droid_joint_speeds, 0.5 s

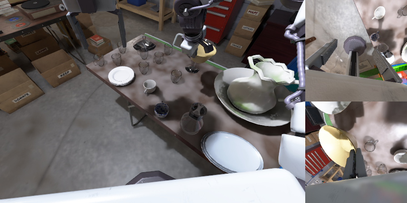R joints 124 16 -135 85 -70 9 108, 638 -254 973, 31 -34 -89, -62 63 -46, 3. L joints 144 9 -126 84 -74 55 156, 504 100 1136, 0 0 -100, 0 -100 0, 104. Torso joints 642. Camera 128 -7 1343, 58 -6 -81, -10 -100 0

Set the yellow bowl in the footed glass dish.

[-0.36, 0.12, 0.24, -1.00, 0.12, 0.03, -1.44, 1.00, 0.00, 0.01, 0.01, 0.01, 0.00, -0.01, 0.01, 0.00, 0.001]
